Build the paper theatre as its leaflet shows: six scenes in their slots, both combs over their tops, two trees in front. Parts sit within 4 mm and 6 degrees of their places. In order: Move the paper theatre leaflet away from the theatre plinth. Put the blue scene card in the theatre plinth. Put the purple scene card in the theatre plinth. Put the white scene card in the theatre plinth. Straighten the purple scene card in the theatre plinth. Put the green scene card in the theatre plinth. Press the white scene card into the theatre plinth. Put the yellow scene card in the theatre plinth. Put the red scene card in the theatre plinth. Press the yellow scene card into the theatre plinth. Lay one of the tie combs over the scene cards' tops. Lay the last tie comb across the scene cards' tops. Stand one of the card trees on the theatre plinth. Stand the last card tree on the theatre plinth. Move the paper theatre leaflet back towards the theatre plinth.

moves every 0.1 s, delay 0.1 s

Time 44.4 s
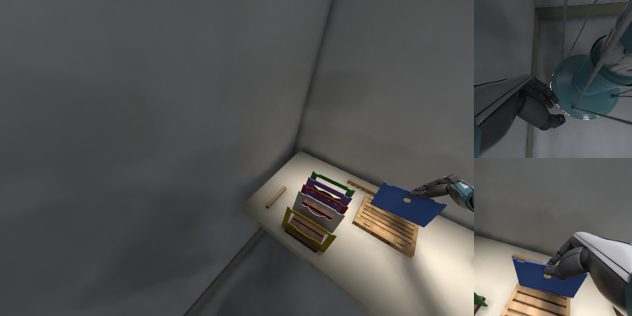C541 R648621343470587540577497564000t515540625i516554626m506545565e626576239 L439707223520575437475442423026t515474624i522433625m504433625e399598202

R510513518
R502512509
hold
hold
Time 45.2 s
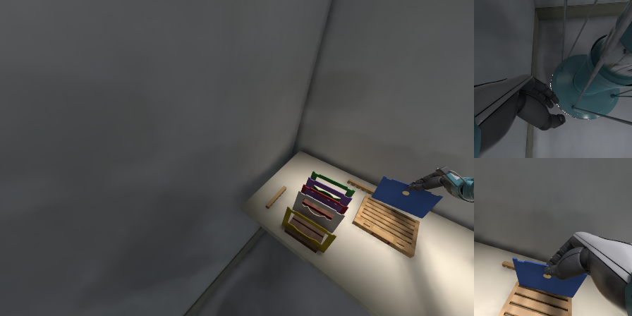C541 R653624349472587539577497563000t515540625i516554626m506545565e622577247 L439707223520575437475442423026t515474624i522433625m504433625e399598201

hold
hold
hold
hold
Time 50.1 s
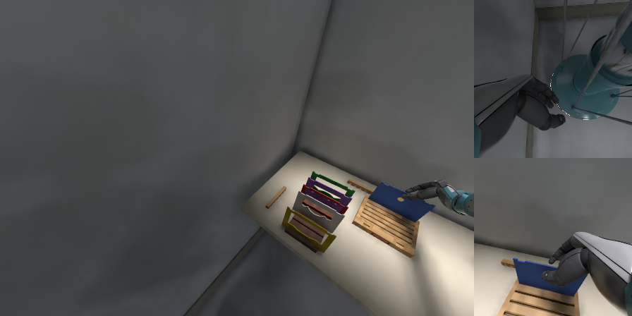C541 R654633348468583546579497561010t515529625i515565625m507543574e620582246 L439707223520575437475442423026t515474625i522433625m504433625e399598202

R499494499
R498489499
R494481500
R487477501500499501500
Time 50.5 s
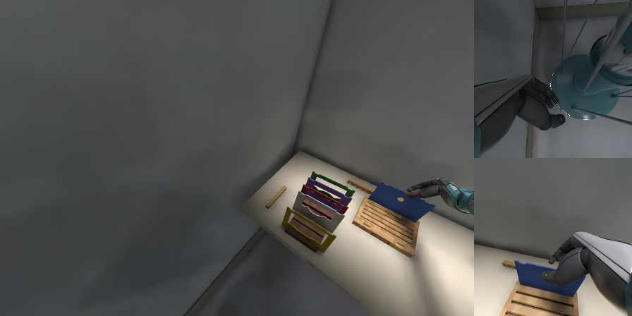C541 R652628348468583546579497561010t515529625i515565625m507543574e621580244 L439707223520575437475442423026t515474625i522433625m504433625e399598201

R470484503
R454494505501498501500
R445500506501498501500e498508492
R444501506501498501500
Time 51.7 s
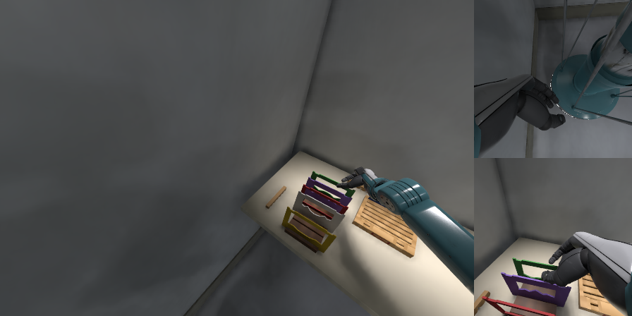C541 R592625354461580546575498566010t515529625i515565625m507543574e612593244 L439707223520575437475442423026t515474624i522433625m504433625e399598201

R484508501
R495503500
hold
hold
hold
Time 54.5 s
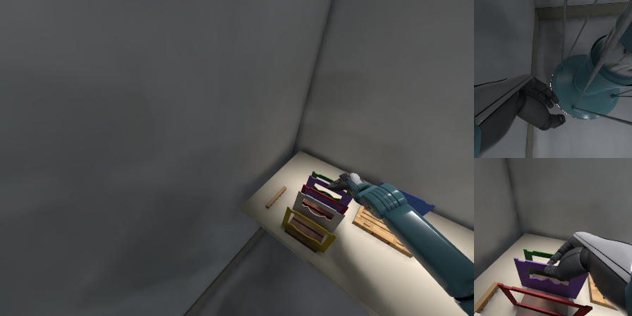C541 R587630355460580546574498567000t515541624i516555625m507543571e607597246 L439707223520575437475442423026t515474624i522433625m504433625e399598201

R529486475m500500497
R537496469e529479466
R541501466m500500497e530475463
R542502466
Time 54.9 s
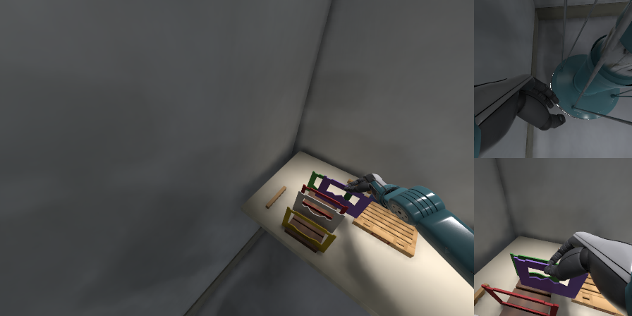C541 R598624346460580546574498567000t515541624i516555625m507543568e617591236 L439707223520575437475442423026t515474625i522433625m504433625e399598202

R543502468
R545500474m500501498
R549497487499501499500
R551495501497502498500
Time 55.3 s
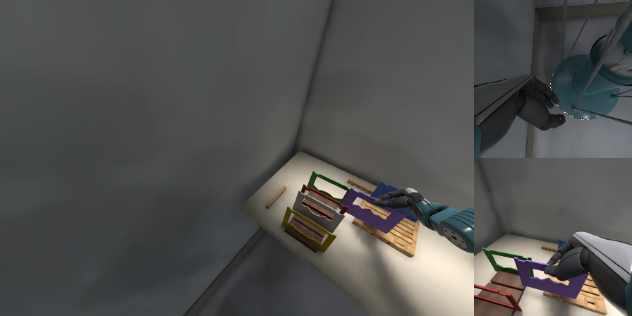C541 R616625333460579546574498567000t515541624i516555625m507544565e627579222 L439707223520575437475442423026t515474624i522433625m504433625e398598201

R550493513496502497500
R547492521496502496500
R544493525497503496500
R540497525497503496500
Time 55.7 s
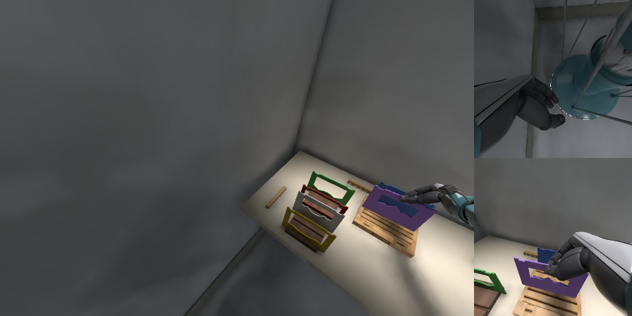C541 R640622338465583543576498565000t515541624i516555625m507545564e628574231 L439707223520575437475442423026t515474624i522433625m504433625e398598201

R525505520
R509512514
R501511507
R500504503
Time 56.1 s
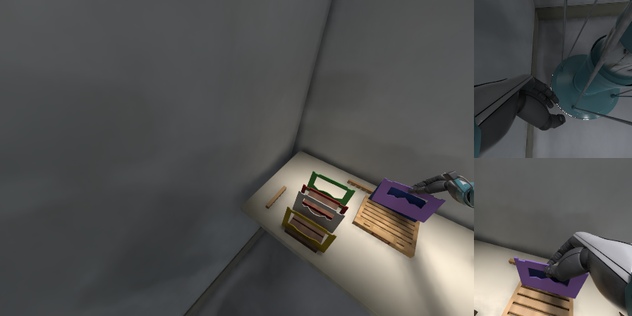C541 R649623345468585541577498564000t515541624i516555625m507545564e625577240 L439707223520575437475442423026t515474624i522433625m504433625e398598201

hold
hold
hold
hold
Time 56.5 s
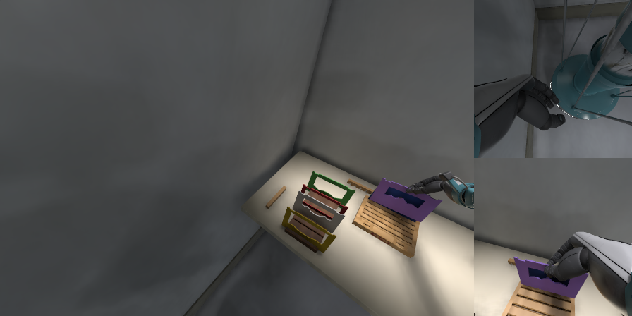C541 R649624346468585542577497564000t515541624i516555625m507545564e624578241 L439707223520575437475442423026t515474625i522433625m504433625e398598201

hold
R499505499500499498500
R498510499500499497500
R498511499
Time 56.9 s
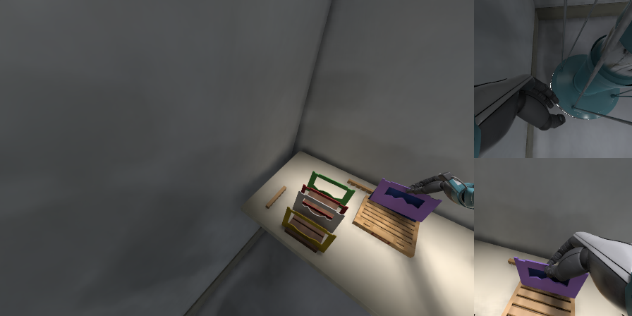C541 R649625346469585542577497564000t515541624i516555625m507545564e624578240 L439707223520575437475442423026t515474625i522433625m504433625e399598201

R499510500
R499508501501500501500
R499508501502500502500
R501508499503500504500
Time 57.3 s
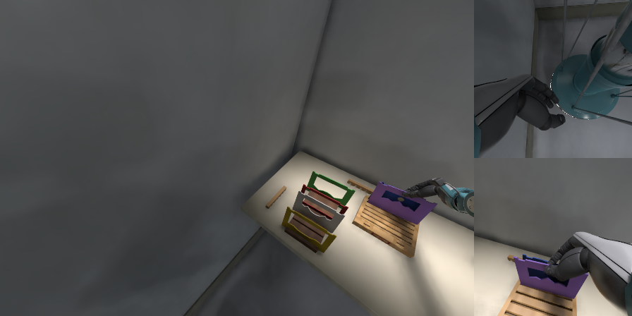C541 R648629346470586542576496564000t515541624i516555625m507545564e623580241 L439707223520575437475442423026t515474625i522433625m504433625e398598201

R504508496504500505500
R505507495504500504500
R504506496503500503500
R502504498
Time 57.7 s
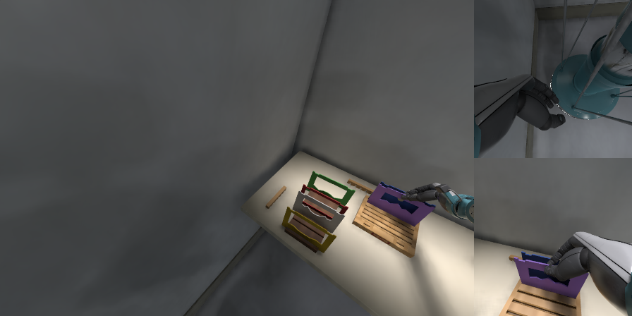C541 R649633345465581546577497564000t515541624i516555625m507545564e622581240 L439707223520575437475442423026t515474624i522433625m504433625e398598201

R501502499
hold
hold
Rt501505499i501495499
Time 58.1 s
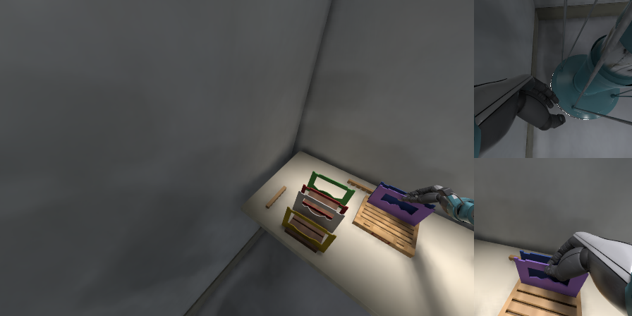C541 R650634344464580547577497564000t515541624i516555625m507545564e622582240 L439707223520575437475442423026t515474624i522433625m504433625e398598201

Rt500502500i500498500
Rt500499500i500501500
Rt500499500
Rt500498499i500502499
Rt500497500i499503500
Rt500492500i499506500m500500502
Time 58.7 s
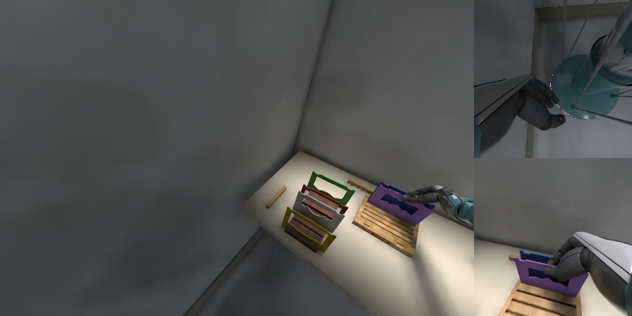C541 R650634344464580547577497564000t515539624i516557625m507545564e622582240 L439707223520575437475442423026t515474624i522433625m504433625e399598201

Rt500491500i499507500m500498504
Rm500498505
Rm500498504
Rm500499504
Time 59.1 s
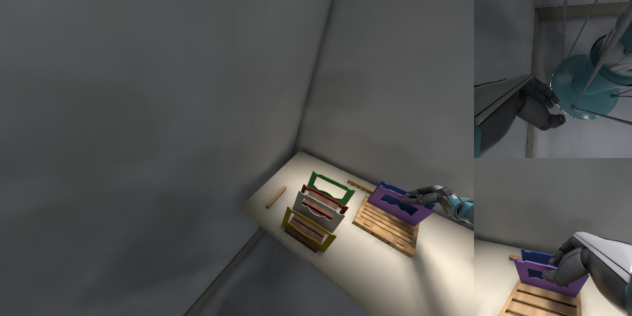C541 R650634344464580547577497564007t515531624i515563625m507543569e622582240 L439707223520575437475442423026t515474624i522433625m504433625e399598201

Ri500502501
hold
R500500500m499501502
R500498500
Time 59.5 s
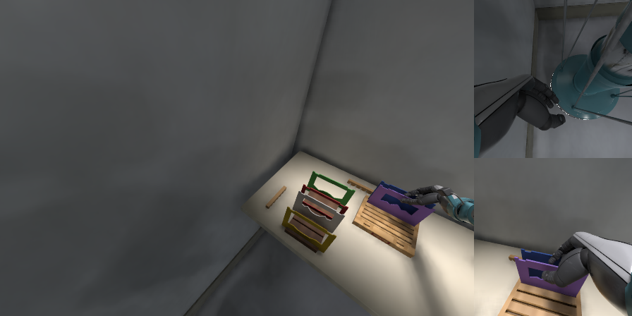C541 R650634344464580547577497564008t515530624i515564625m507542572e622582240 L439707223520575437475442423026t515474625i522433625m504433625e399598201

R499494499
R498489499m500501502
R494481499
R487477499i500499500
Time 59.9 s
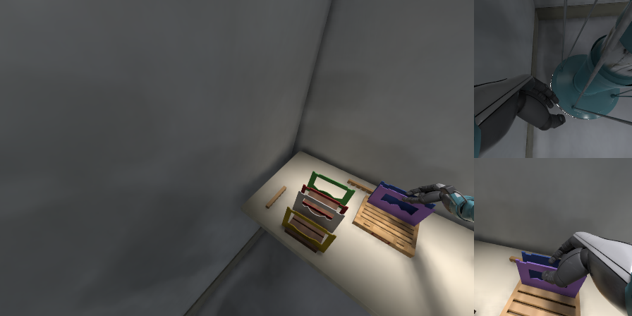C541 R649630344464580547577497564009t515530624i515565626m506543574e623581238 L439707223520575437475442423026t515474625i522433625m504433625e398598201

R471483498e508491486
R455494497499499500500
R447500497
R445501497500499501500
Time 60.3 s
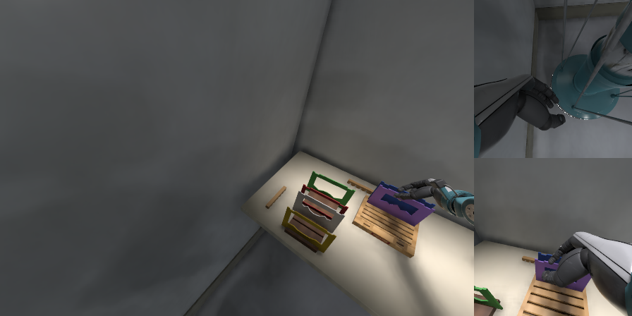C541 R635625343464581546576497565009t515530624i516564626m506543574e626578233 L439707223520575437475442423026t515474624i522433625m504433625e399598202

R445500497500499501500
R446500496
R446501496500499500500
R446501497
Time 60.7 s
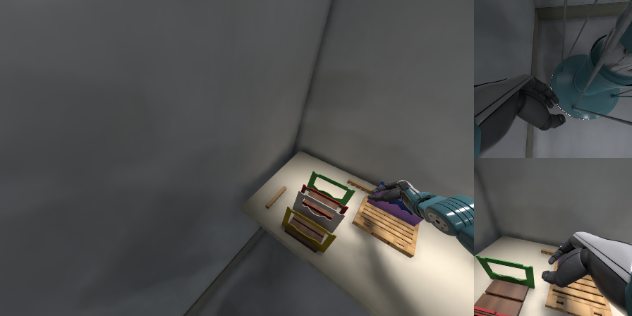C541 R612625341463581546576497565009t515530624i516564626m506543574e623584230 L439707223520575437475442423026t515474624i522433625m504433625e399598202

R445500497499499500500
R445500496e484518509
R446500496500498501500
R448501497
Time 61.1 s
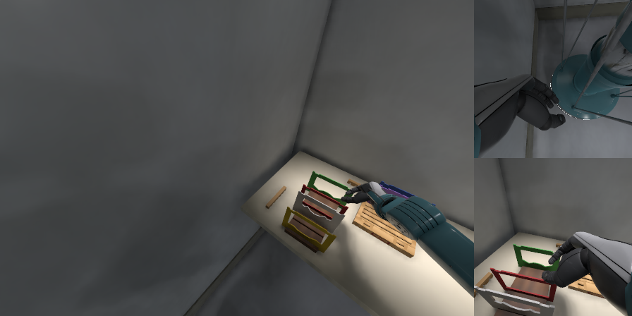C541 R589625340463581545575497566009t515530624i516564626m506543574e616593233 L439707223520575437475442423026t515474624i522433625m504433625e399598201

R458506498
R471510498
R485509499
hold
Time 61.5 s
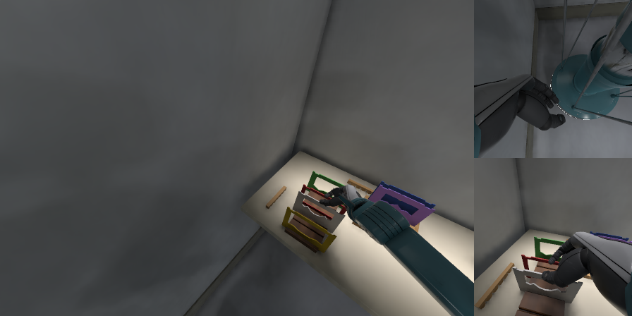C541 R573628339462581545574498567009t515530624i516564626m506543574e608600236 L439707223520575437475442423026t515474624i522433625m504433625e399598201

hold
R500500500
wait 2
R500507500499499499500t500504501i500494500
R500514500
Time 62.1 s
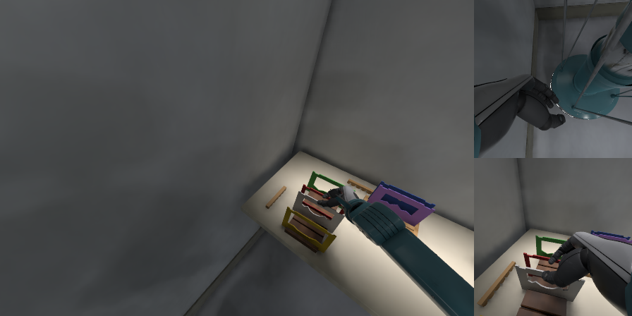C541 R573629339462581544574498567008t515530624i516563626m506543574e607601236 L439707223520575437475442423026t515474625i522433625m504433625e399598202

R500515500499500500500t500505500i500493500
R500510500t500506500i501493500
R500505500t500506500i501493500
Rt500505500i501494499
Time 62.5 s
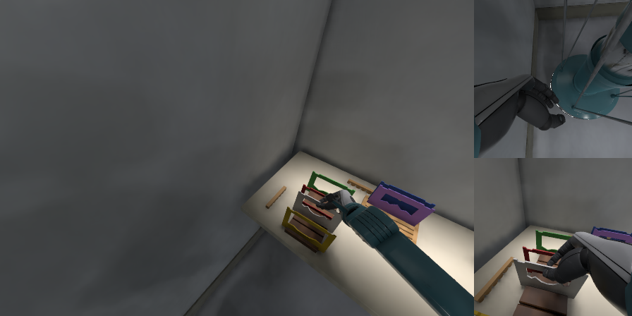C541 R572633339462582544574498567000t515536625i516556626m506543574e606602236 L439707223520575437475442423026t515474624i522433625m504433625e399598202

Rt500506499
Rt500504498i501495498m500500499
Rt501509497i501494498m500500497
hold
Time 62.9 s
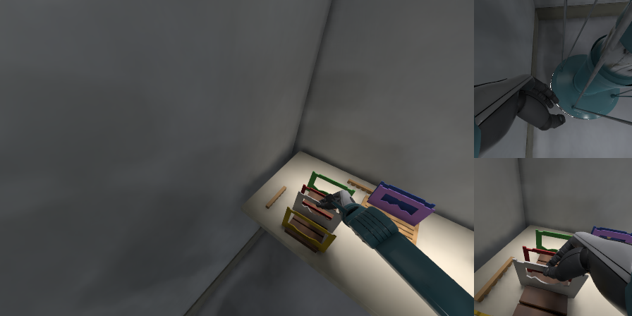C541 R572634339462582544574498567000t515537625i517551625m506543574e606603236 L439707223520575437475442423026t515474624i522433625m504433625e399598202

Rt501509497m500500497
R501498500m500500497
R500491500
R502483499m500500497e508492503
R510478492
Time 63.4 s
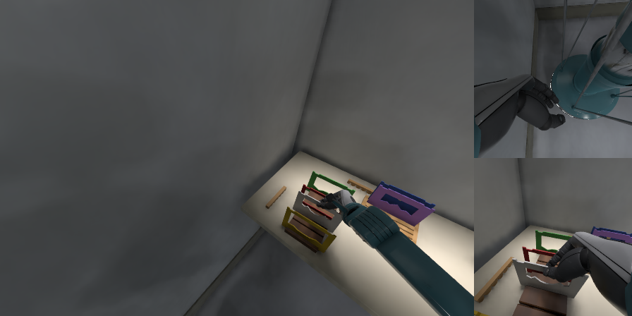C541 R572632339462582544574498567000t515537625i517550625m506544570e606602236 L439707223520575437475442423026t515474625i522433625m504433625e399598202

R520478483i500496499m500500497
R531487474
R539497467
R543501465m500501498
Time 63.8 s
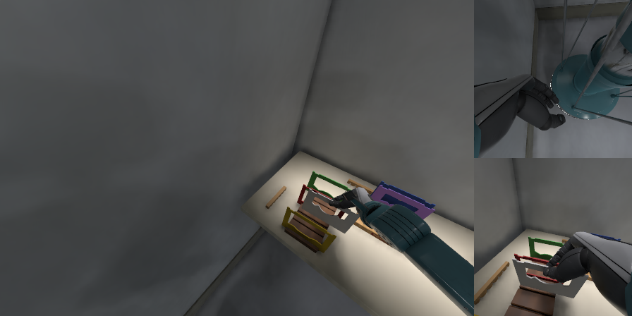C541 R583624330462582544574498567000t515538624i517551625m506544566e618592225 L439707223520575437475442423026t515474625i522433625m504433625e399598202

R544501465e531454460
R545501470e528447467
R547500478e523446478
R549498495499501499500e515459494
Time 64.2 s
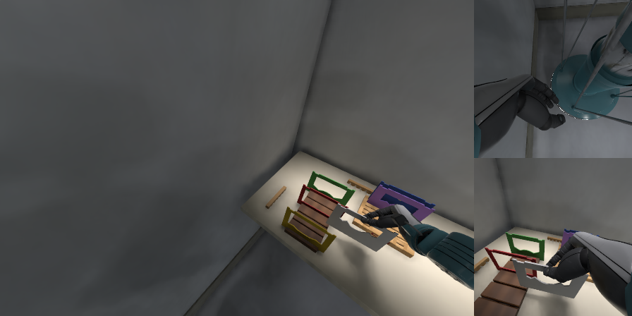C541 R602625317462581544574498567000t515538624i517551626m506545565e630571211 L439707223520575437475442423026t515474625i522433625m504433625e399598202

R549496512498502498500
R548494525497502497500
R547495530497502497500
R546494532498502497500
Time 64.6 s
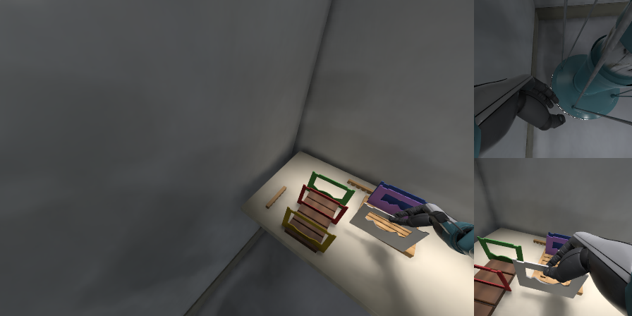C541 R620624321465583542575498566000t515538624i517551626m506545565e632566214 L439707223520575437475442423026t515474625i522433625m504433625e399598202

R544494532498502497500
R542496532497502497500
R538498531498502497500
R523506524499501497500
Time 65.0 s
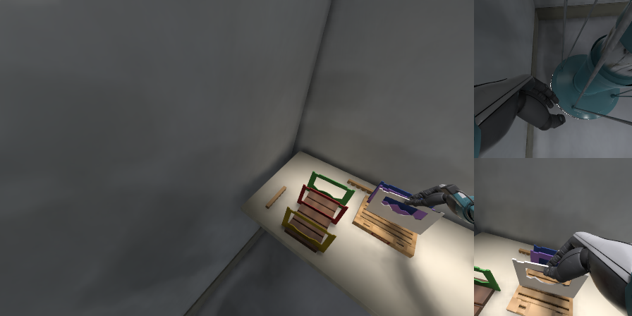C541 R641621336469586540577498564000t515538624i517551626m506545565e628574230 L439707223520575437475442423026t515474624i522433625m504433625e399598202

R509513516
R501511508
hold
R500501500
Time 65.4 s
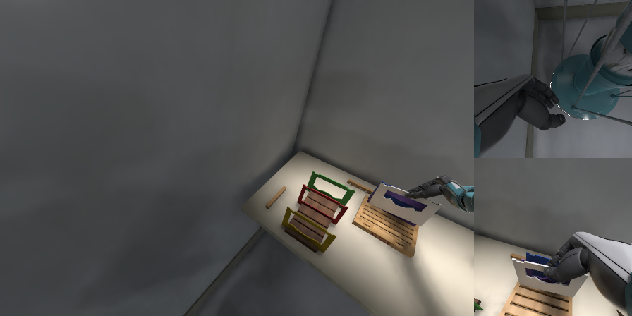C541 R645624342471587540577497564000t515538624i517551626m506545565e626577236 L439707223520575437475442423026t515474624i522433625m504433625e399598202

hold
hold
hold
hold
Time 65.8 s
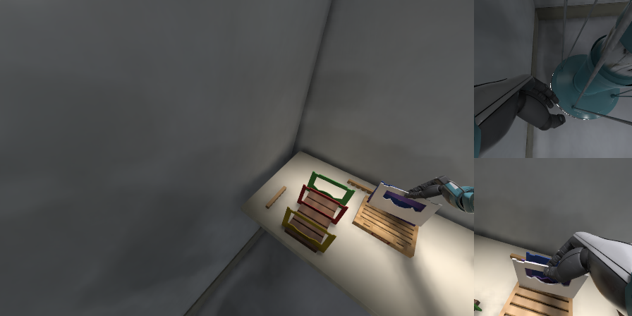C541 R645625342471587540577496564000t515538624i517551626m506545565e626577236 L439707223520575437475442423026t515474625i522433625m504433625e399598202

R500505501500502500500
R500510501499503499500t502509497
R500512501
R499510501
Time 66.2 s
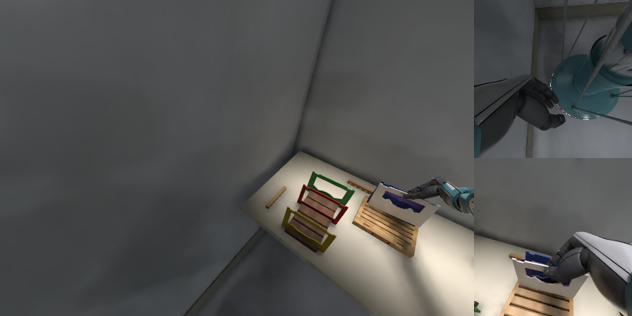C541 R645627342473588540579496562000t515538624i517551626m506545565e625579237 L439707223520575437475442423026t515474624i522433625m504433625e399598202

R499509501501500501500
R499508501502500502500
R501508499504500504500
R504508496504500505500
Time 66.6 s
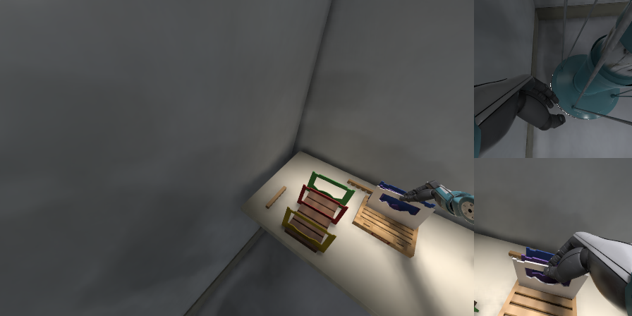C541 R645631343471586542579497562000t515538624i517551626m506545565e624581237 L439707223520575437475442423026t515474624i522433625m504433625e399598202

R505507495504500504500
R504506496503500502500
R502504498502500501500
R501501499
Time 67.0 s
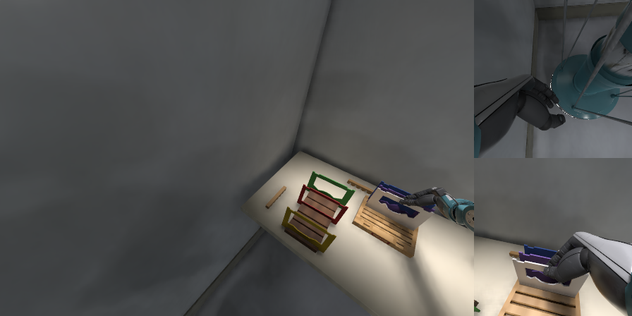C541 R646634341467583546579498562000t515538624i517551626m506545565e624581235 L439707223520575437475442423026t515474624i522433625m504433625e399598202

hold
R500500500
Rt502506499i501496499
Rt500502500i500499500
Rt500499500i500501500
Ri500501500
Rt500498499i499502500
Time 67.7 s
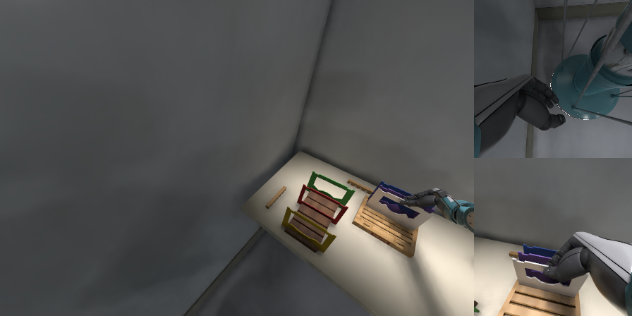C541 R647634341467582546579497562000t515537625i517552626m506545565e624581235 L439707223520575437475442423026t515474625i522433625m504433625e399598202

Ri499505501
Rt501495499i499510500m500500502
Rt501490500i498518500m500499505
Rt500492500i498514499m500500506
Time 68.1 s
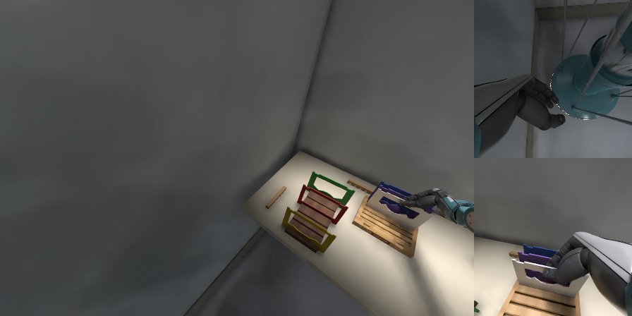C541 R647634341467582546579497562002t515533624i516555626m506544566e624581235 L439707223520575437475442423026t515474625i522433625m504433625e399598202

Rt499497500i499507499m500501504
Rt499502500m500500502
Ri500504501m500500502
Rt500502500i499504501m500500502
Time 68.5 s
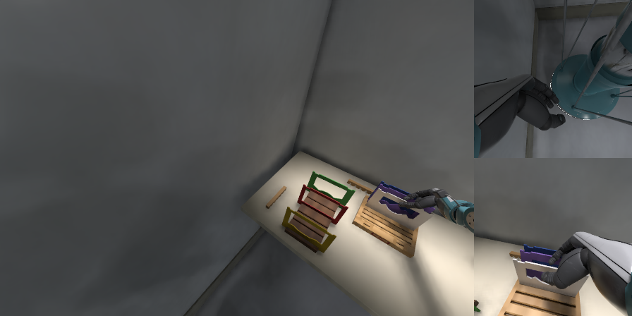C541 R646634341467582546579497562011t515528624i516562624m506545571e624581235 L439707223520575437475442423026t515474624i522433625m504433625e399598202

Rm500500502
R500499500i499505501m500500502
R500495499
R499489499i499505501m500499501
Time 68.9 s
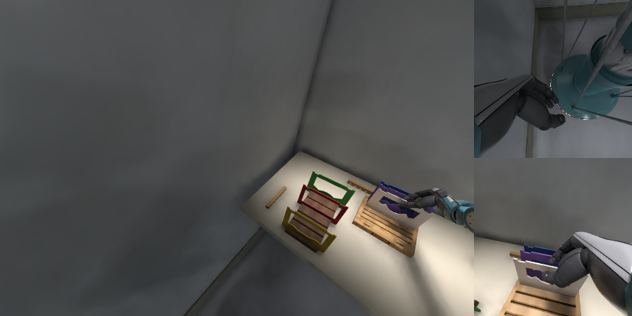C541 R646633341467582546579497562010t515529624i515564625m506544573e624581235 L439707223520575437475442423026t515474625i522433625m504433625e399598202

R495481502i499503501
R487476506500500501500i500500501
R471483513500499501500i500497500
R455494519501498501500
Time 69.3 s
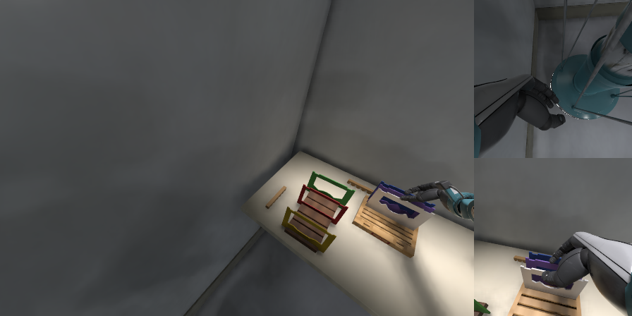C541 R642625342466582546579498561011t515529624i515567626m506543574e625579234 L439707223520575437475442423026t515474625i522433625m504433625e399598202

R448501523501497502500
R447501523501498502500e486515518
R447500523501498502500
R448500522502498501500
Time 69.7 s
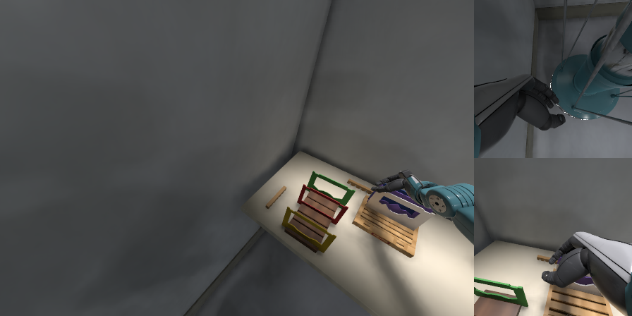C541 R620625352463581546577499564010t515529624i515565626m506543574e621585239 L439707223520575437475442423026t515474624i522433625m504433625e399598202

R448500522502497501500
R449502522501497501500
R459506518501498501500
R471511513501499501500
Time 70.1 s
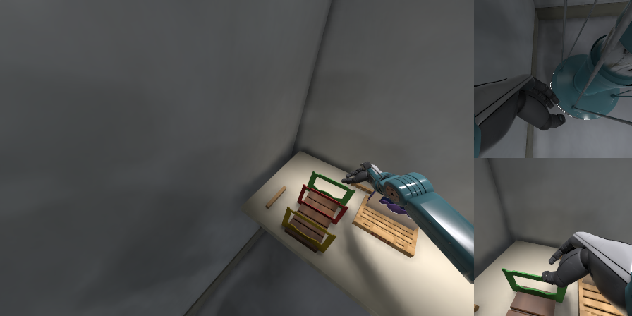C541 R597626362460579546574499567009t515529624i515565626m506543574e609593250 L439707223520575437475442423026t515474625i522433625m504433625e399598201

R485508506
hold
hold
hold
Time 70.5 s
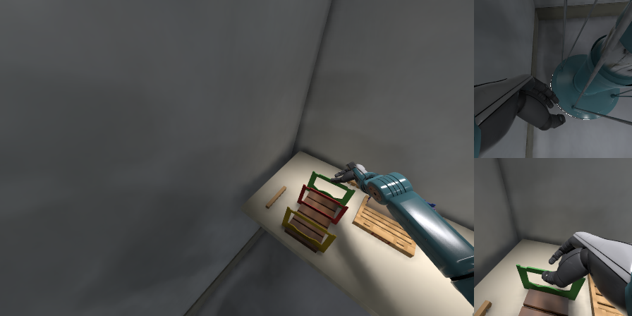C541 R593628363459578547574499567009t515529624i515565626m506543574e606595252 L439707223520575437475442423026t515474624i522433625m504433625e399598202

hold
R501508501t500501501i500496500
R501515502t500504501i501493500
R501515502t500504500
R500509501t500506500i501493500
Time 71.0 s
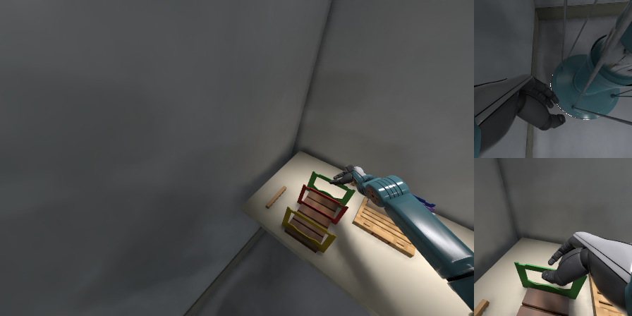C541 R594633364459578546574499567004t515532625i516559626m506543574e605596252 L439707223520575437475442423026t515474624i522433625m504433625e399598201

R500505500t500506500i501493500
Rt500505500i501493500
Rt500506500
Rt500506499
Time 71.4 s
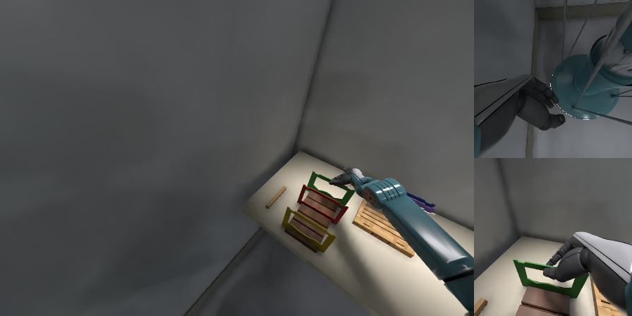C541 R594634364459578547574499567000t515537625i517553626m506543574e605596252 L439707223520575437475442423026t515474625i522433625m504433625e399598201

Rt500505498i500495498
Rt501507497i501491497m500500497
Rt501506498
R500498500t501507498m500500497
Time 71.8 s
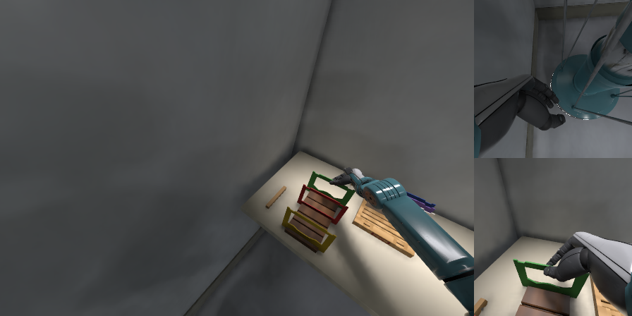C541 R594634364459578547574499567000t515539624i516552626m506543572e605596252 L439707223520575437475442423026t515474624i522433625m504433625e399598201

R500490500m500500497
R502482499m500500497e509491501
R511476494499500499500e516487496
R523475487m500500497
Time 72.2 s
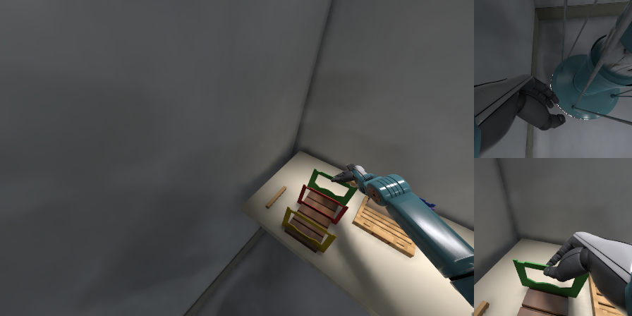C541 R595627363460579546574499567000t515538625i517552626m506543568e608593251 L439707223520575437475442423026t515474625i522433625m504433625e399598201

R536482479498501499500
R544491474498501498500
R548496472498501498500m500501498
R549497471498502498500
